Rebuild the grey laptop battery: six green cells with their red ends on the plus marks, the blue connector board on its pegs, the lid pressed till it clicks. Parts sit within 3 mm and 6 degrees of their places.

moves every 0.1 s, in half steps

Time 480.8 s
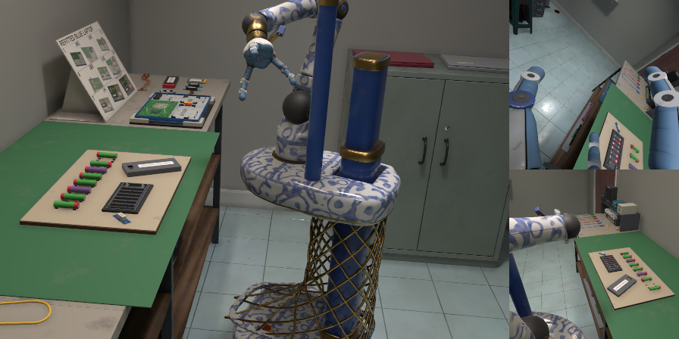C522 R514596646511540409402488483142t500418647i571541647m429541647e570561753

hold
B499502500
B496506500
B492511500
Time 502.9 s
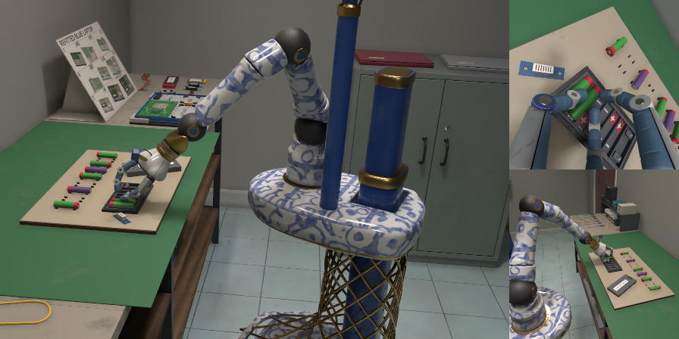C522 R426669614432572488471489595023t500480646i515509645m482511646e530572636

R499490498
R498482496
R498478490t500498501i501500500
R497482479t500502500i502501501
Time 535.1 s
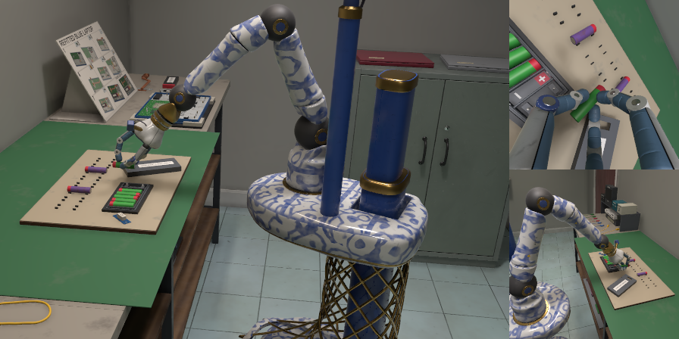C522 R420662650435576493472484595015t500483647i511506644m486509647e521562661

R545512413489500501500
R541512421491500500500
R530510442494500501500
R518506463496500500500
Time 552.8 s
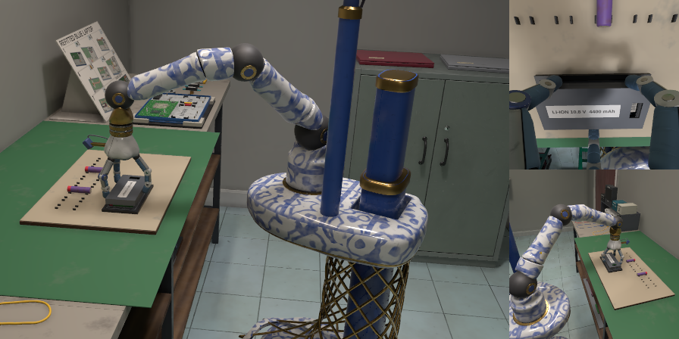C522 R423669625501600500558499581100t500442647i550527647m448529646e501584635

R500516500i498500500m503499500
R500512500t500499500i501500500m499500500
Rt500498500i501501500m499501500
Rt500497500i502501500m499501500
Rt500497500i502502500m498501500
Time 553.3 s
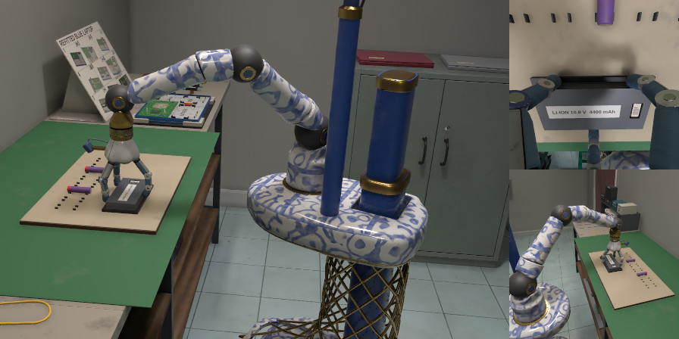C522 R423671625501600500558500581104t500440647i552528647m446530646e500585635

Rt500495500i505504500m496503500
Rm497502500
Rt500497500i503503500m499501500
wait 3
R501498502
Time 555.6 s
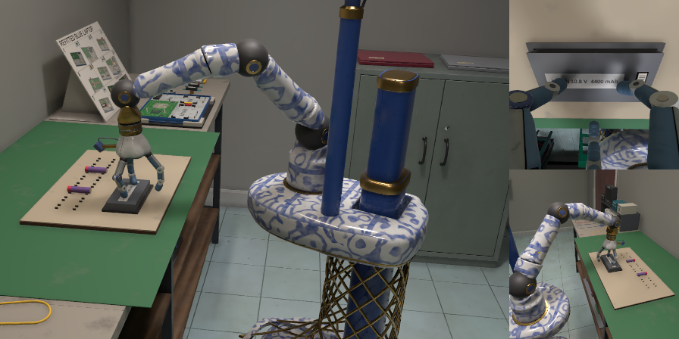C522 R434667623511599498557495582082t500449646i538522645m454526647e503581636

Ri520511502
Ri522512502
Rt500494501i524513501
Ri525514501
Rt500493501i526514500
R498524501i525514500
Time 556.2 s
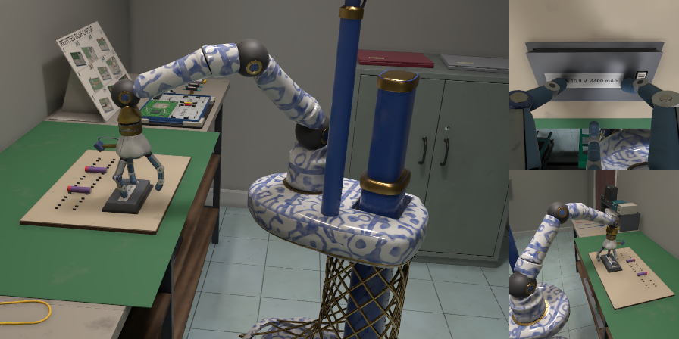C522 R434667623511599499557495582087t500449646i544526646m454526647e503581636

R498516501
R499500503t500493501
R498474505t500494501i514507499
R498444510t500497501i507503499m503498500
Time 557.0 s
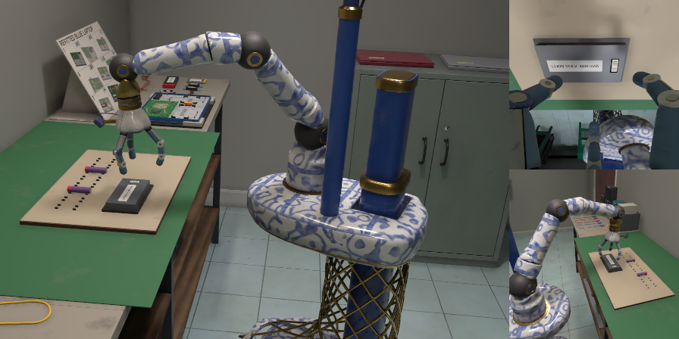C522 R434650631513599498557494582102t500442647i556532647m453527647e505577642

R500456542
R501474526
R501488511
hold
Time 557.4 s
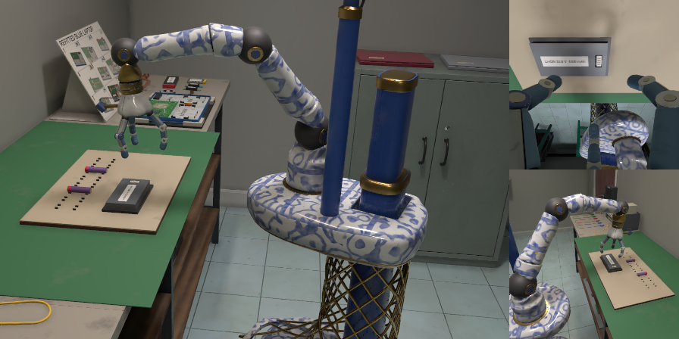C522 R434643637514599498557493582102t500442647i551530646m449529647e506575645

hold
hold
hold
hold
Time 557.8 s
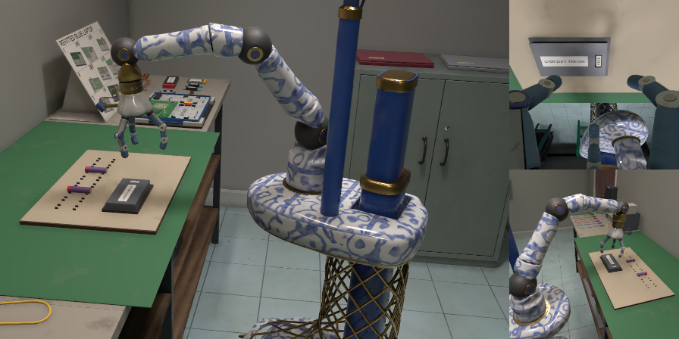C522 R434643637514599499557493582102t500442647i551530646m449529647e506575645

hold
hold
hold
hold
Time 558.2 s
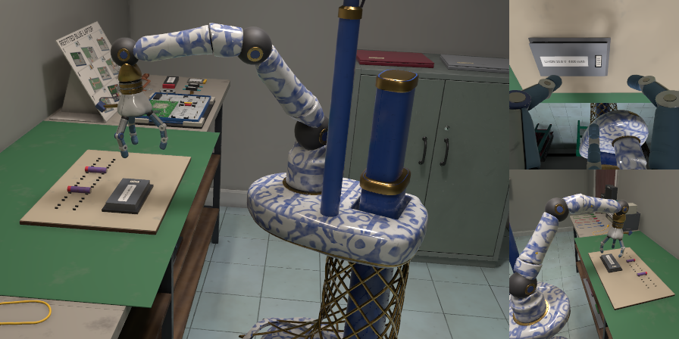C522 R434643637514599499557493582102t500442647i551530646m449529647e506575645

done
